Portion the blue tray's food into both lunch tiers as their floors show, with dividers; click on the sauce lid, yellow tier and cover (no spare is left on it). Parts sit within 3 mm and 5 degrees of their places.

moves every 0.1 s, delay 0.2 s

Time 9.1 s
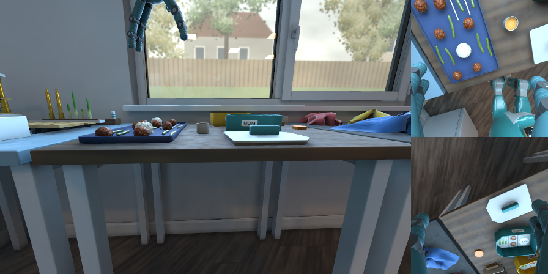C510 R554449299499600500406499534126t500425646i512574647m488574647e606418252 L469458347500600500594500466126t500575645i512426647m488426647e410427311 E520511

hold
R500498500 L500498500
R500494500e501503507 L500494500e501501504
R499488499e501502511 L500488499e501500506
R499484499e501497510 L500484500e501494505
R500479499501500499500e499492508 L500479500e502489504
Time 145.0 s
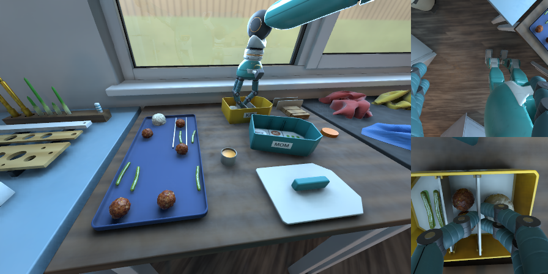C535 R538552382494600499402494483000t500492645i512507646m488506647e591470332 L424462221500600500570500571126t500575645i512426647m488426647e404425152 E454536

R500501500
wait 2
Rt500508496i500494498m500493497
Rt500501500i500499500m500499500
Rt500498500i500501500m500501500
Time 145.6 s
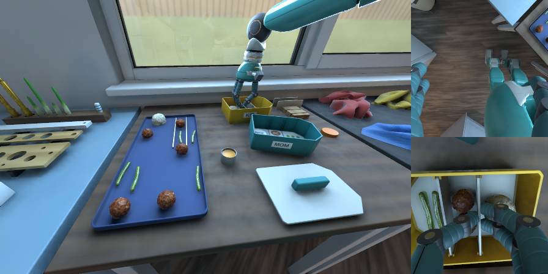C535 R538553382494600499402494483000t500492645i512507646m488506647e591471332 L424462221500600500570500571126t500575645i512426647m488426647e404425152 E454536

Rt500498500i500503500m500503500
Rt500497499i500504499m500504499
Rt500495500i500506500m500507500
Rt500496500i500504500m500505500
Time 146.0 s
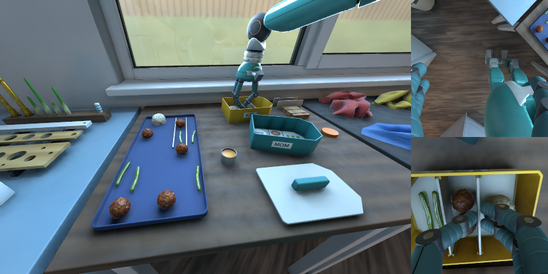C535 R538553382494600499402494483002t500490646i512509647m488508647e591471332 L424462221500600500570500571126t500575645i512426647m488426647e404425152 E454536

hold
hold
hold
R500497500
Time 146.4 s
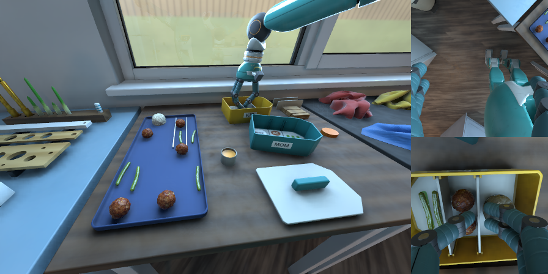C535 R538553382494600499402494483011t500485645i512513646m488514647e591471332 L424462221500600500570500571126t500575645i512426647m488426647e404425152 E454536

R500491500
R500486500
R501484500
R501477500500500499500
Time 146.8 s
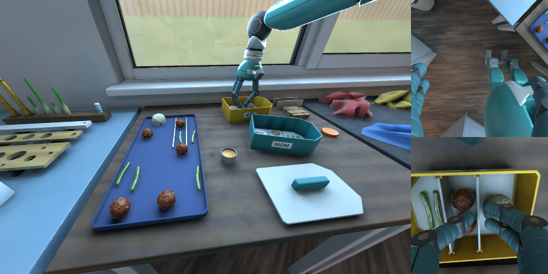C535 R538551382494600499402494483012t500485645i512514646m488514647e591470332 L424462221500600500570500571126t500575645i512426647m488426647e404425152 E454536

R500465500500500497500
R499460500501500496500
R499465500501500496500
R500477500500500497500
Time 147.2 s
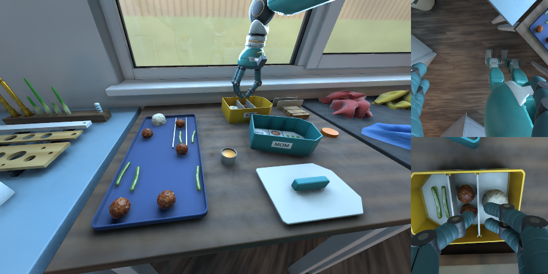C535 R538540382496600499402496483012t500485645i512514646m488514647e592465332 L424462221500600500570500571126t500575645i512426647m488426647e404425152 E454536

hold
R500499500
hold
hold
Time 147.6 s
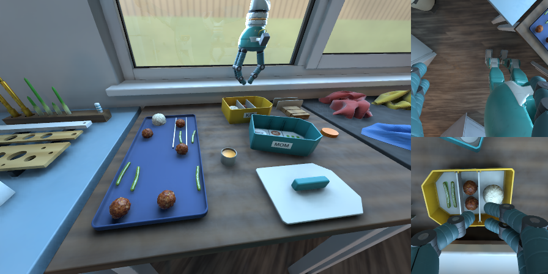C535 R538530382500600500401500483012t500485645i512514646m488514647e592461332 L424462221500600500570500571126t500575645i512426647m488426647e404425152 E454536

Rt500497501i500503501m500503500
Rt500482505i500518505m500517504
Rt500461505i500539505m500539504
Rt500451501i500548501m500550501
Rt500458496i500545496m500545496
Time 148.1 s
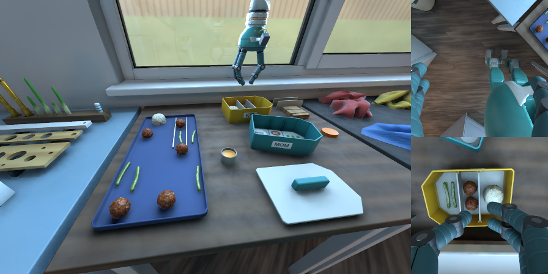C535 R538530382500600500401500483029t500476648i512522649m488522649e592461332 L424462221500600500570500571126t500575645i512426647m488426647e404425152 E454536

Rt500472494
hold
Rt500494498i500505498m500505498
hold
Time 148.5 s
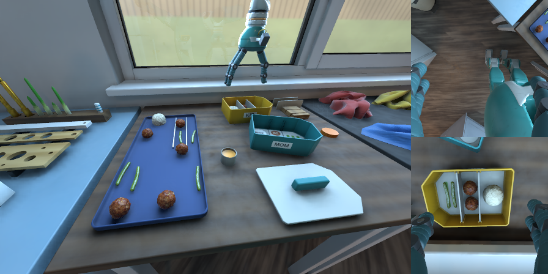C535 R538530382500600500401500483126t500428647i512571648m488571648e592461332 L424462221500600500570500571126t500575645i512426647m488426647e404425152 E454536

hold
R490502490t500509500i500492500m500492500
R480505479t500513500i500488500m500488500
R472507471500500501500m500488500
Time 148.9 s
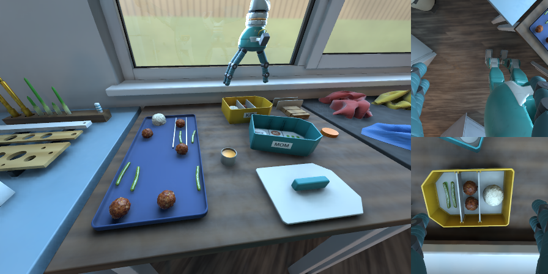C535 R537530382500600500401500483126t500425645i512574647m488574647e592461332 L424462221500600500570500571126t500575645i512426647m488426647e404425152 E454536

R467508466t500509499i500490499m500489499
R466509464500500502500t500506500i500490500m500489500
R465509463499500502500t500506500i500489500m500488500e490507505
R465509463499501502500t500506500i500489500m500488500
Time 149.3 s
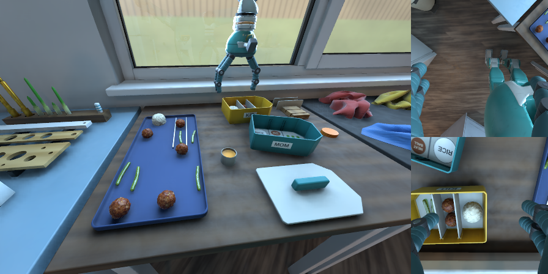C535 R524533369499600500401499483102t500439645i512559647m488558647e590463333 L424462221500600500570500571126t500575645i512426647m488426647e404425152 E454536

R465509463t500507500i500489499m500488496
R466508464500500502500t500507500i500489495m500488492
R466508464t500508500i500488489m500487485
R465509464499500502500t500508498i500487485m500488487
